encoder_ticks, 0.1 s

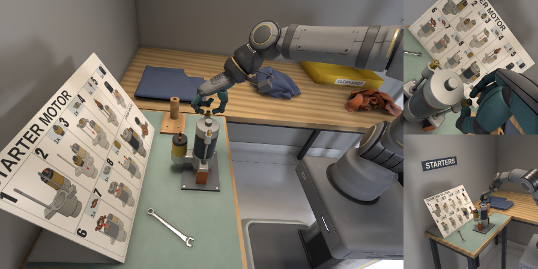R joints 127 -30 94 103 63 53 -60, 516 -81 186, -1 0 -100, 100 9 -1, 9, tips 15 24 90, 15 56 92, 5 36 62. Torso joints 523. Base. Camera 577 357 516, -9 -73 -68, -99 1 12
3497,1710,3121,3224,2760,2655,1366,9,15,24,90,15,56,92,5,36,62,523,0,0,2048

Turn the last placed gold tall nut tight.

3501,1710,3129,3231,2766,2647,1359,2,15,28,90,15,50,92,5,37,61,523,0,0,2048
